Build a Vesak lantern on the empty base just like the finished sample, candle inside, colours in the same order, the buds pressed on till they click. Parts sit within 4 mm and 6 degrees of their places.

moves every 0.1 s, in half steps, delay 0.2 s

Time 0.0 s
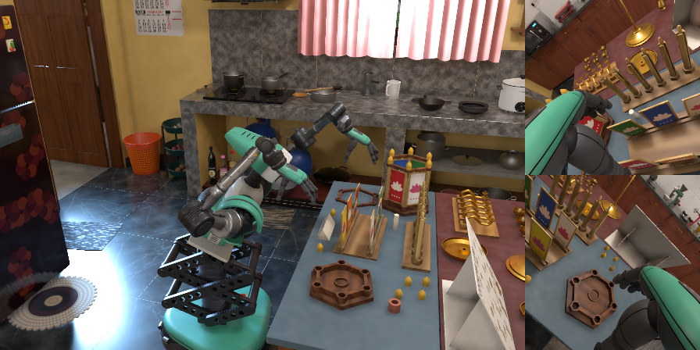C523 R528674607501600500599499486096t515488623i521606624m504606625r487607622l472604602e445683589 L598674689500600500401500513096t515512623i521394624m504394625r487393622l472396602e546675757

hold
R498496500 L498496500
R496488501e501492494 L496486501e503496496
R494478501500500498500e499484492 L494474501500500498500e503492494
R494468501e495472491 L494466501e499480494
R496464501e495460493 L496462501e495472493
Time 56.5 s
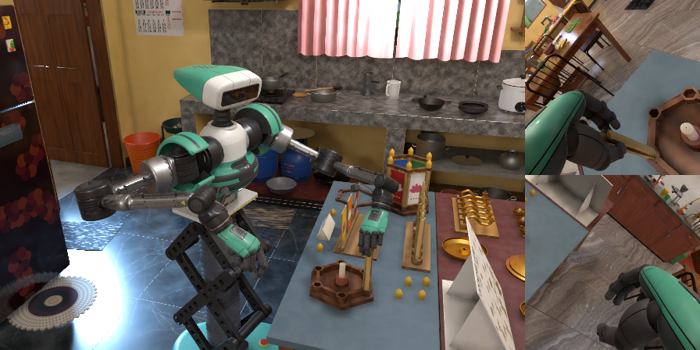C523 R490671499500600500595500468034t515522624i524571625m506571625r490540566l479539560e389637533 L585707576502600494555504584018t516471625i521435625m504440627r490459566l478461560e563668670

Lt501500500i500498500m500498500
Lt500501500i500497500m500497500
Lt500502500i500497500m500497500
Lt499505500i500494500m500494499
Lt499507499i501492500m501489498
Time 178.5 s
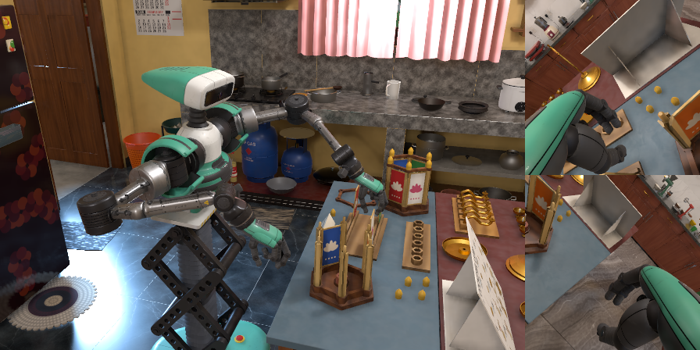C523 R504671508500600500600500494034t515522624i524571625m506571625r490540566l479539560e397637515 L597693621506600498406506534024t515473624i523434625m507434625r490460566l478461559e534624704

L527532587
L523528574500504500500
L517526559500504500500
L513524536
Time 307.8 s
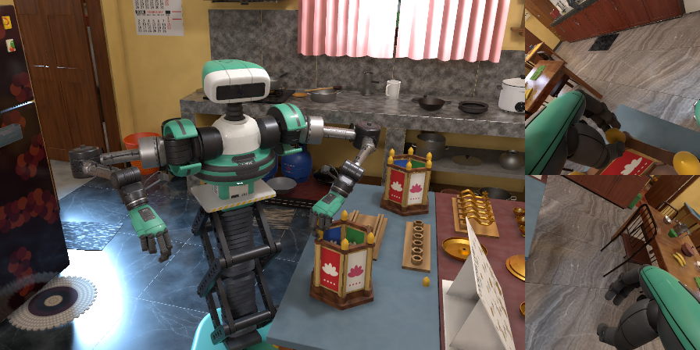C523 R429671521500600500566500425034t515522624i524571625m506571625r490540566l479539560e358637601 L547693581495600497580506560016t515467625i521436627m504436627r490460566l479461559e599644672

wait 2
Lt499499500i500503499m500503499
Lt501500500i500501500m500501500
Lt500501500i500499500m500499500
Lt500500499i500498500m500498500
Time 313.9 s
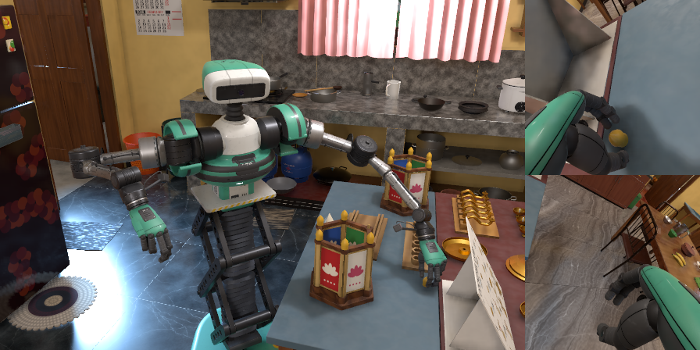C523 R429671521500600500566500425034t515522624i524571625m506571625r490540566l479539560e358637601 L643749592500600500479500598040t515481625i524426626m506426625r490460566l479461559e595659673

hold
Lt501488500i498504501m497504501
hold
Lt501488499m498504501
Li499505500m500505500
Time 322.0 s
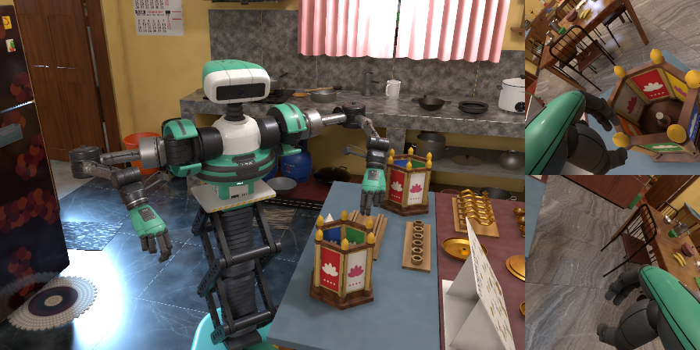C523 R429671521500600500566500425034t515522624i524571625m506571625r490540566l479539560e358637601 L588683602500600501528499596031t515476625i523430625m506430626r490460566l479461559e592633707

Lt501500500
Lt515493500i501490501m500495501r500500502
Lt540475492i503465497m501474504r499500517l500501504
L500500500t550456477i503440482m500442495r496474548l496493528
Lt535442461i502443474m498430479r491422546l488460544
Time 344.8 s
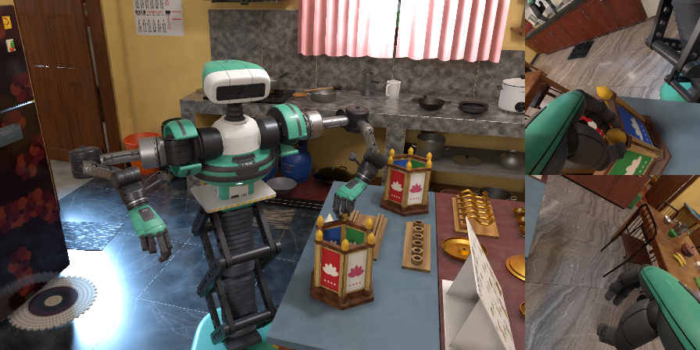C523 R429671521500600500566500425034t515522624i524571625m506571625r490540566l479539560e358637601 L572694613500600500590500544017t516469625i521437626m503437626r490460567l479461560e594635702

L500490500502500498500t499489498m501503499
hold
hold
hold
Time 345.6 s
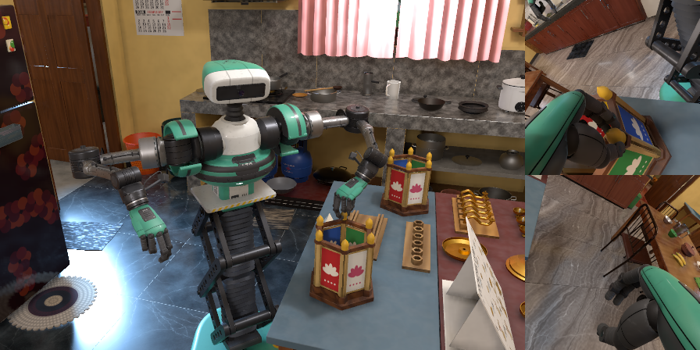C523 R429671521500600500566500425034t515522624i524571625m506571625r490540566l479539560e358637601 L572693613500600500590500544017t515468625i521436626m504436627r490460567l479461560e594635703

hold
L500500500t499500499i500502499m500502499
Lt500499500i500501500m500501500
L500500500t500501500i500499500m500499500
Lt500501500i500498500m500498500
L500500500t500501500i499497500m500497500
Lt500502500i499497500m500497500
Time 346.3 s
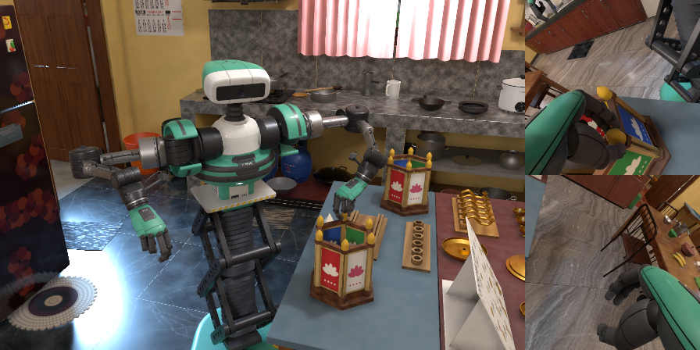C523 R429671521500600500566500425034t515522624i524571625m506571625r490540566l479539560e358637601 L572694613500600500590500544021t515470625i521434626m504435627r490460567l479461560e594635702

Lt500508499i501493499m501493499
Lt500511499i502491499m501491499
L500498500i503494499m502494499
L500484500t500504500i502498500
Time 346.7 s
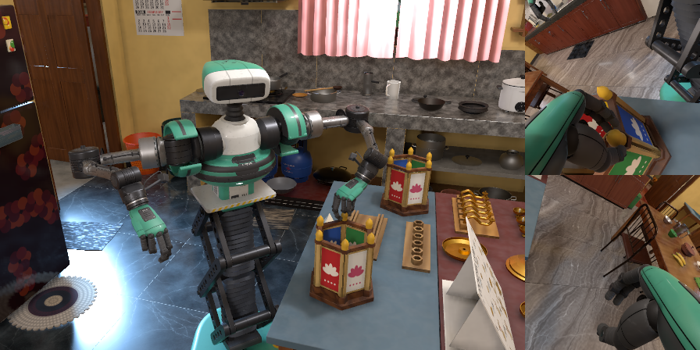C523 R429671521500600500566500425034t515522624i524571625m506571625r490540566l479539560e358637601 L572694613500600500590500544034t515477625i521428626m505428626r490460567l479461560e594635702

L500466500
L499452490500498500500
L496448475
L490462446500496500500
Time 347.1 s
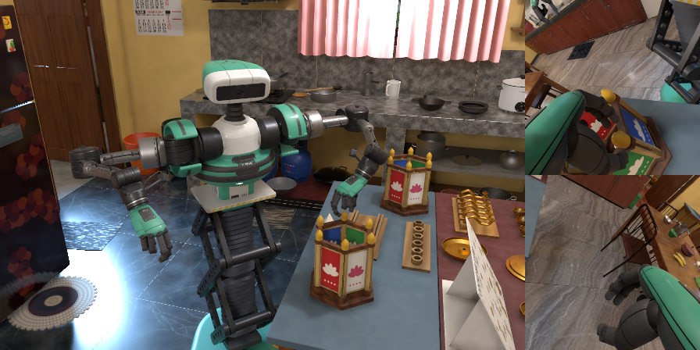C523 R429671521500600500566500425034t515522624i524571625m506571625r490540566l479539560e358637601 L572688612500600500590500545041t514481625i523425625m506425626r490460567l479461560e594635702

L486484415500494500500
L483498396500492500500
L482500390500492500500
L481498394500492498500
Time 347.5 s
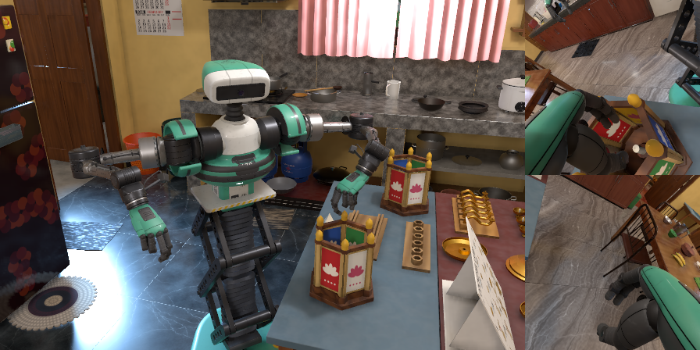C523 R429671521500600500566500425034t515522624i524571625m506571625r490540566l479539560e358637601 L569683596500600500588500548041t514481625i523425625m506425626r490460567l479461560e598643687

L482498400500492498500e496522404
L485500411498492500500
L489500426498494500500
L492500444498494498500
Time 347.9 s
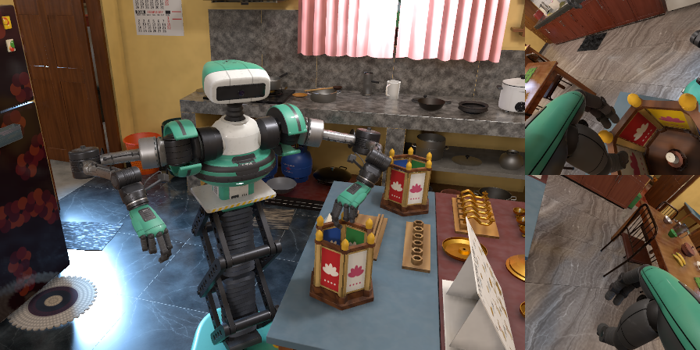C523 R429671521500600500566500425034t515522624i524571625m506571625r490540566l479539560e358637601 L566683575500600501585499553041t514481625i523425625m506425626r490460567l479461560e598649666

L494500461
L497500479
L499500494
hold
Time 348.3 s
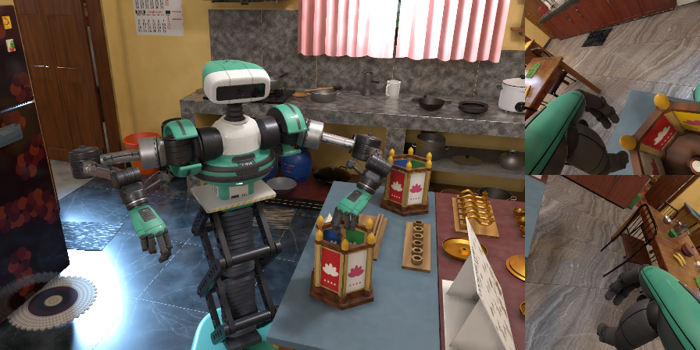C523 R429671521500600500566500425034t515522624i524571625m506571625r490540566l479539560e358637601 L565683566501600501583499555041t514481625i523425625m506425626r490460567l479461560e596650657

hold
L500500500
hold
L500510500
L502526500500500502500
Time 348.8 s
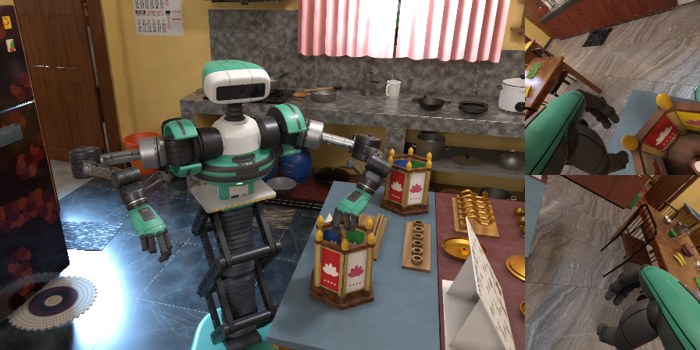C523 R429671521500600500566500425034t515522624i524571625m506572625r490540566l479539560e358637601 L565683566501600500583499555041t514481625i523425625m506425626r490460567l479461560e596650657

L502538500
L502540500
L500536500
L500528500
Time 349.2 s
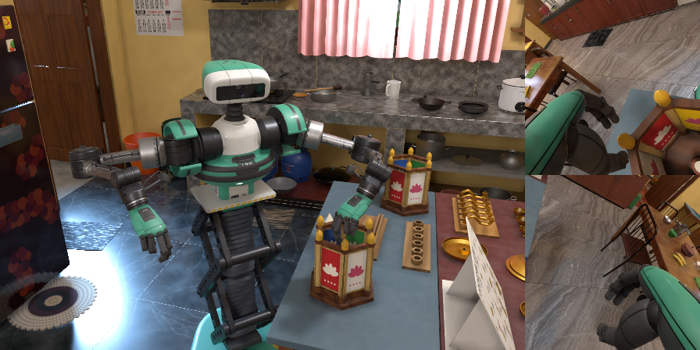C523 R429671521500600500566500425034t515522624i524571625m506571625r490540566l479539560e358637601 L565688566500600500583500555041t514481625i523425625m506425626r490460567l479461560e596652658

L500516500
hold
hold
Lt501496500i498503500m498504500
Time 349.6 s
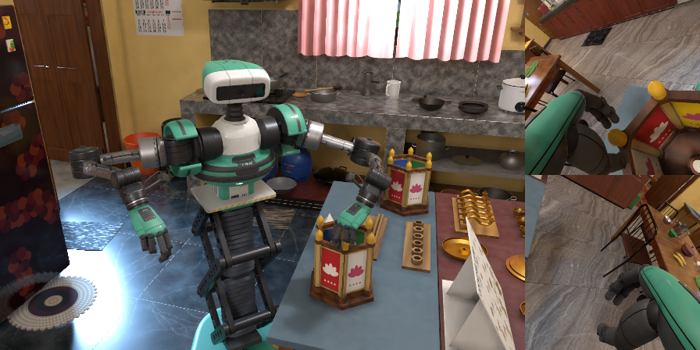C523 R429671521500600500566500425034t515522624i524571625m506571625r490540566l479539560e358637601 L566694566500600500583500555041t514481625i523425625m506425626r490460567l479461560e595654658

Lt501492500m498503501
Lt501492500m498503501
Lt501492500i500503501m499503501
Lt501493499i500503500m500504500
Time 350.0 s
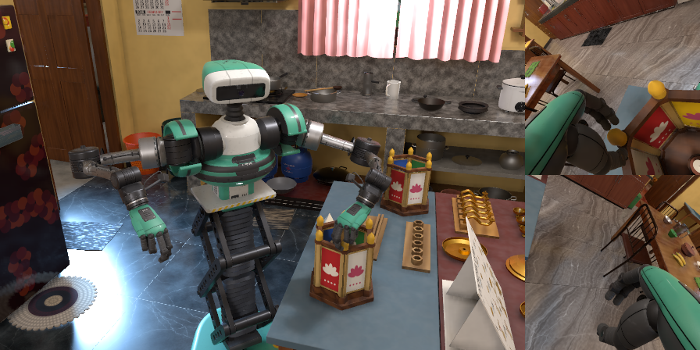C523 R429671521500600500566500425034t515522624i524571625m506571625r490540566l479539560e358637601 L565694566500600500583500555031t515474625i521428625m504428626r490460567l479461560e595654658

Lt501495500m500504500
Li500503500m500505499
Li500503500m500505499
Lt500498500m500505499
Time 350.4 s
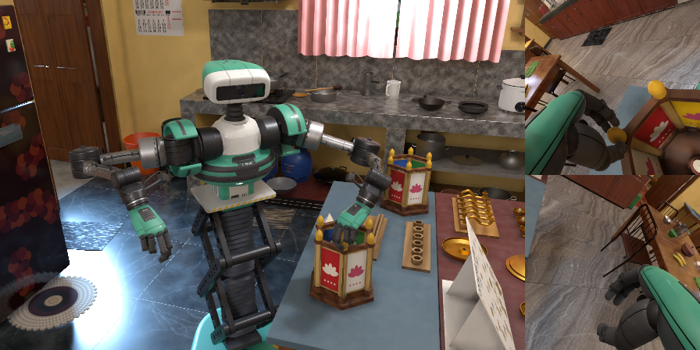C523 R429671521500600500566500425034t515522624i524571625m506572625r490540566l479539560e358637601 L565693566500600500583500555021t516468625i522431626m504433626r490460567l479461560e595654658

Lt500496499i500503500m500504499
Lt499496499m501504499
Li499503500m501504499
hold
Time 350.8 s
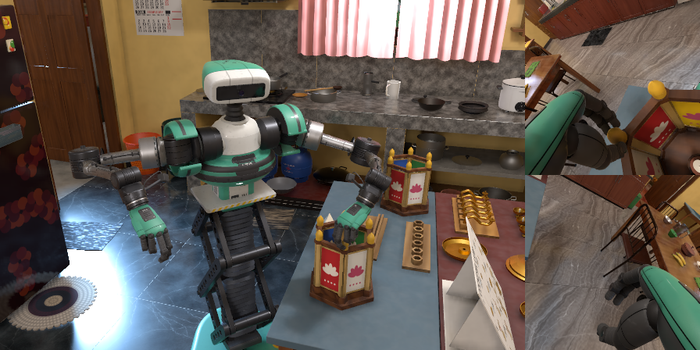C523 R429671521500600500566500425034t515522624i524571625m506572625r490540566l479539560e358637601 L566694566500600500583500555019t516468625i522433626m504436626r490460567l479461560e595654658

L498494502t498496499i499503500m500505499
L498492502i499504500
L500492500
hold
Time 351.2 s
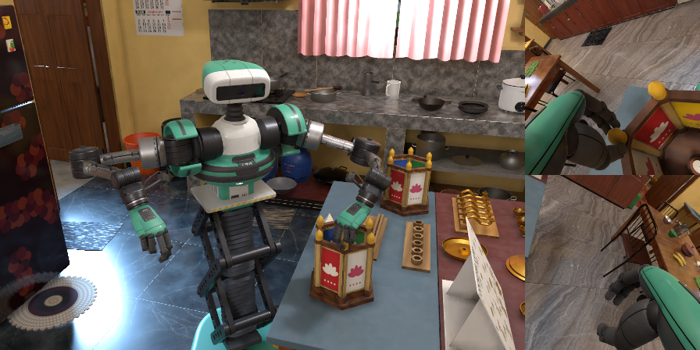C523 R429671521500600500566500425034t515522624i524571625m506572625r490540566l479539560e358637601 L565693566500600500583500555019t515469625i521435627m504437626r490460567l479461560e595654658

hold
hold
L500500500498500500500
L500504500
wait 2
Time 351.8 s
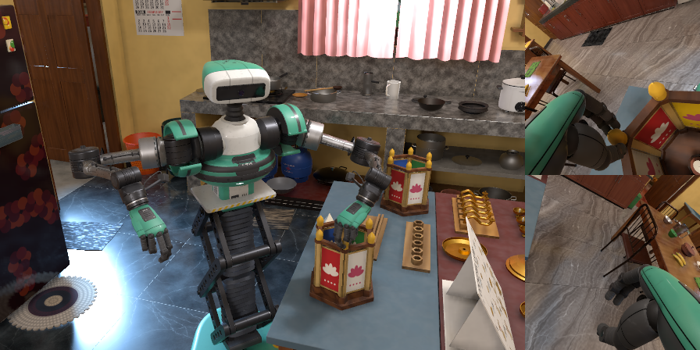C523 R429671521500600500566500425034t515522624i524571625m506571625r490540566l479539560e358637601 L565693566500600500583500555019t515470625i520435627m504437626r490460567l479461560e595654658

hold
hold
Lt500498500i500501500m500501500
L500500502t501500500i500500501m500501500
Lt500501500i500499500m500499500
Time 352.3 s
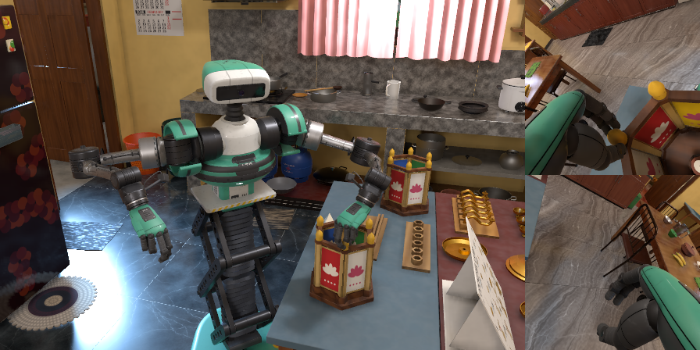C523 R429671521500600500566500425034t515522624i524571625m506572625r490540566l479539560e358637601 L565693566500600500583500555019t515470625i520435627m504437626r490460567l479461560e595654658

L500500500t500501500i500498500m500498500
Lt500502499i499497499m500497499
Lt500503500m500497500
Lt500507500i501493499m501493500
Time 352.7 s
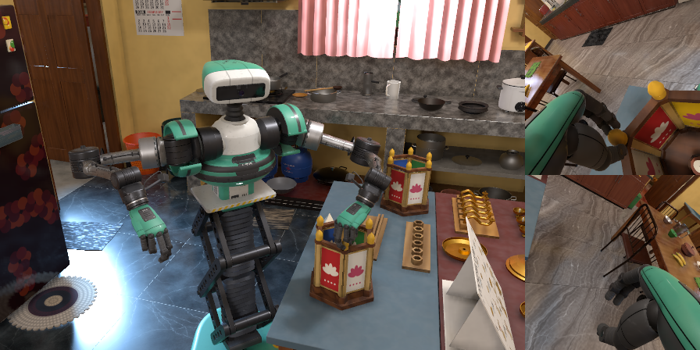C523 R429671521500600500566500425034t515522624i524571625m506571625r490540566l479539560e358637601 L565693566500600499583500555022t515472625i520434627m504436627r490460567l479461560e595654659

Lt500509500i502492499m501491500
Lt500507499i503494499m502493499
Lt500503499
L500490500
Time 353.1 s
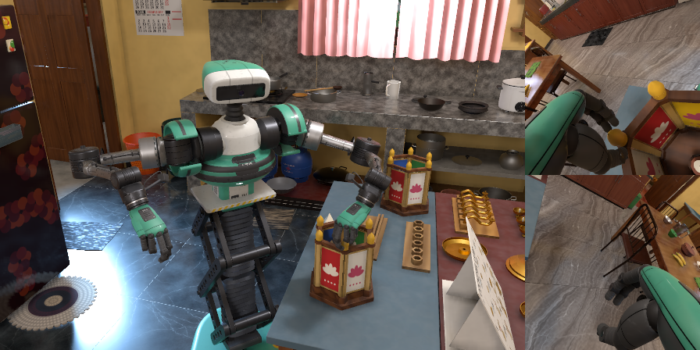C523 R429671521500600500566500425034t515522624i524571625m506571625r490540566l479539560e358637601 L565693566500600499583500555038t515479625i521426626m505427626r490460567l479461560e595654659

L500474500i501501500
L500454500
L500438502500496500500e505474497
L503428505500488500500e508468503
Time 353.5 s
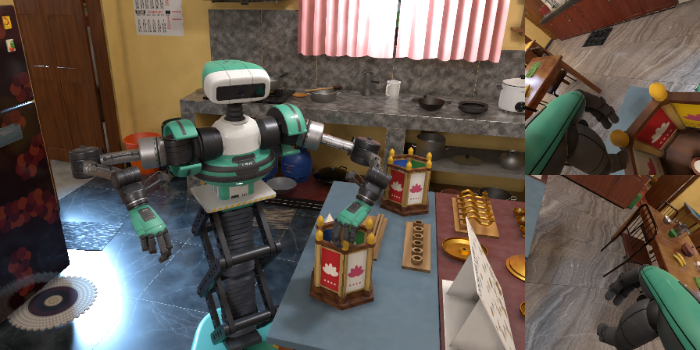C523 R429671521500600500566500425034t515522624i524571625m506571625r490540566l479539560e358637601 L565690566500600499583500555040t515481624i523425626m506426626r490460567l479461560e596652658

L514420514500478500500
L528422530500470500500
L545432549500466500500
L559446563502464500500
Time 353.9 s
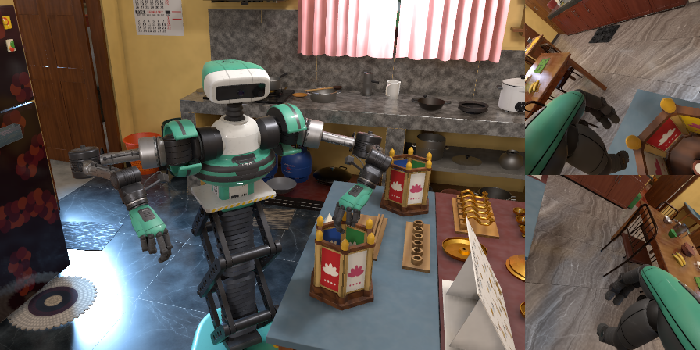C523 R429672521500600500566500425034t515522624i524571625m506572625r490540566l479539560e358637601 L567674568500600499576500564040t515481624i523426626m506425626r490460567l479461560e598646663

L566454571502462500500
L568456573500464500500
L568456573502464500500
L566456573502464500500
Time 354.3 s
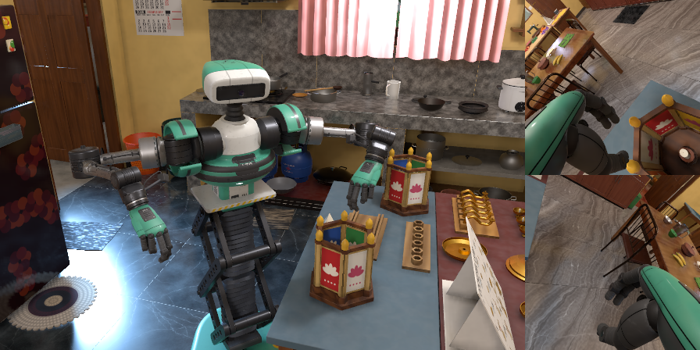C523 R429671521500600500566500425034t515522624i524571625m506571625r490540566l479539560e358637601 L579663582501600500556500583040t515481624i523426626m506425626r490460567l479461560e599640681

L566458571502464500500
L565464568502464500500
L563474566502464500500
L556490559502464500500
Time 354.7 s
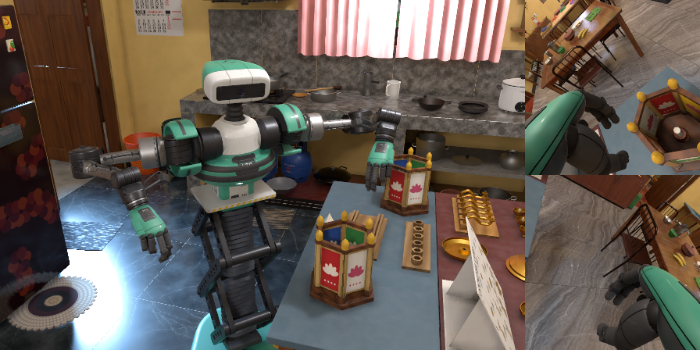C523 R429671521500600500566500425034t515522624i524571625m506571625r490540566l479539560e358637601 L593654597500600500532500595040t515481624i523426626m506425626r490460567l479461560e595634699

L547510549500464500500
L539530540500464500500e469484556
L531548533500464500500e471490548
L521562521502468500500
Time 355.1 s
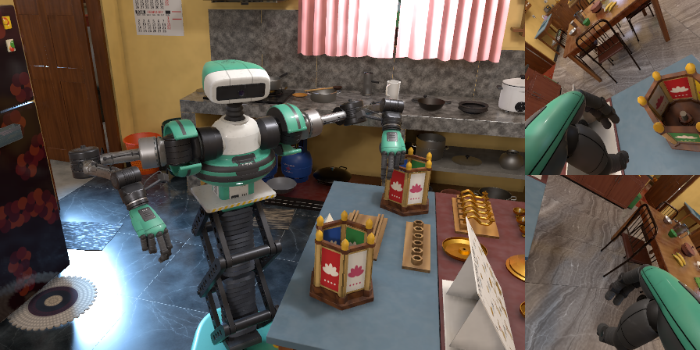C523 R429671521500600500566500425034t515522624i524571625m506571625r490540566l479539560e358637601 L604653609500600500506500600040t515481624i523426626m506425626r490460567l479461560e589629712

L512566512502474500500
L505560505500480498500
L502546502500486498500
L498528502500492500500
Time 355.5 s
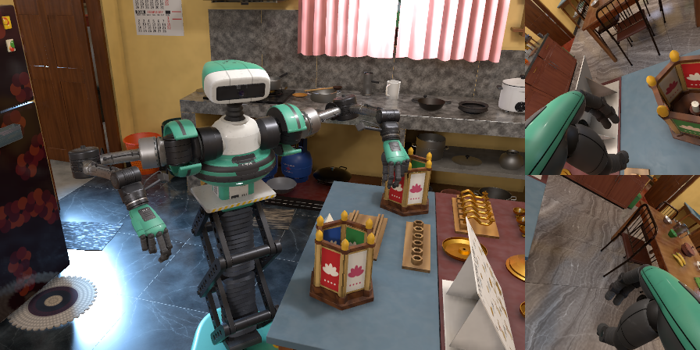C523 R429671521500600500566500425034t515522624i524571625m506571625r490540566l479539560e358637601 L608666614500600501484499599040t515481624i523426626m506425626r490460567l479461560e585627718

L498512500
L500502500
hold
hold
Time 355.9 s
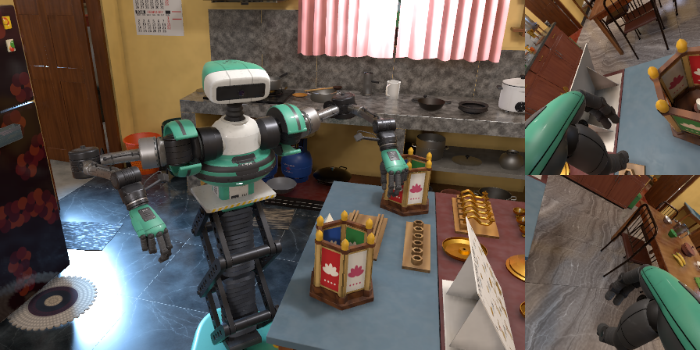C523 R429671521500600500566500425034t515522624i524571625m506571625r490540566l479539560e358637601 L608671614500600501479499598040t515481624i523426626m506425626r490460567l479461560e584626718

L494488497500506500500
L485478492500512500500
L466482481500518500500
L446494472500522500500
L429502463500528500500
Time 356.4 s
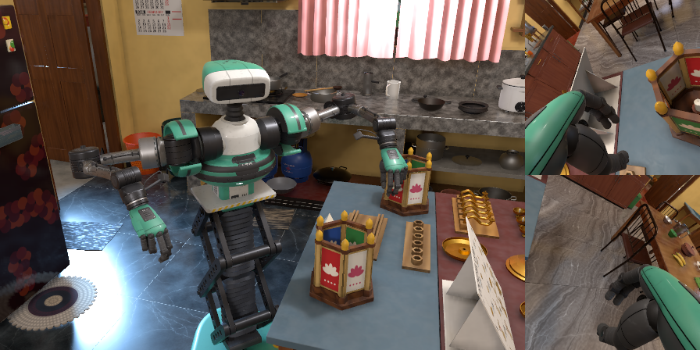C523 R429671521500600500566500425034t515522624i524571625m506571625r490540566l479539560e358637601 L606669613500600501485499599040t515481624i523426626m506425626r490460567l479461560e585627717

L417502459500532500500
L413502457500532500500
L412502455500534500500
L410502454500534502500
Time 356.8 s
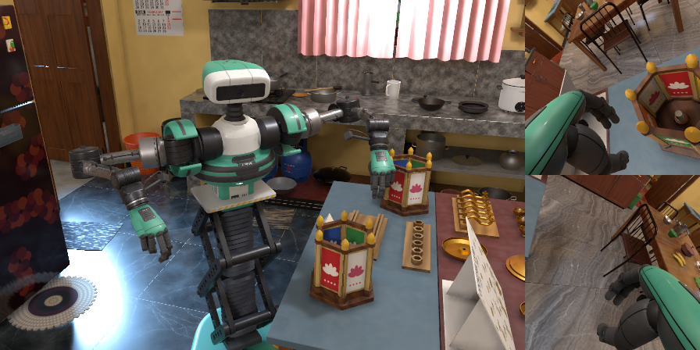C523 R429671521500600500566500425034t515522624i524571625m506571625r490540566l479539560e358637601 L591669604501600501506499600040t515481624i523426626m506425626r490460567l479461560e590630709

L410502454500534502500
L411502456498534500500
L411502456498534500500
L411502456500534502500e515526411
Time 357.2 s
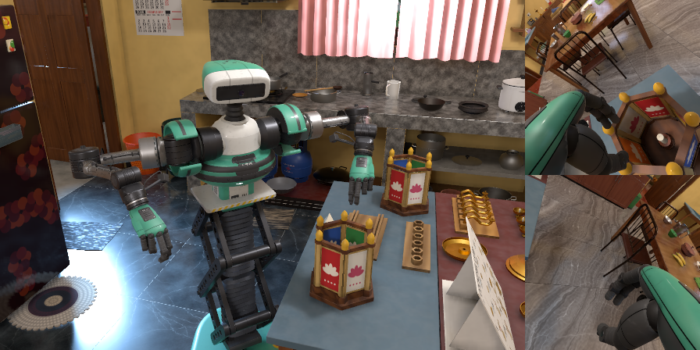C523 R429671521500600500566500425034t515522624i524571625m506571625r490540566l479539560e358637601 L572669594500600501530499595040t515481624i523426626m506425626r490460567l479461560e597637695

L414504455500534502500
L427516463498532500500
L442532471498530500500
L462542482500526500500
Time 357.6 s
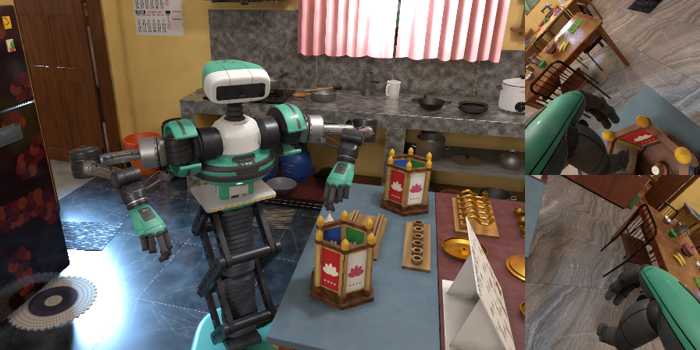C523 R429671521500600500566500425034t515522624i524571625m506571625r490540566l479539560e358637601 L554670584500600501553499585040t515481624i523426626m506425626r490460567l479461560e599642677

L479546491500520502500
L492540497498514502500
L498530500498510500500
L500516500
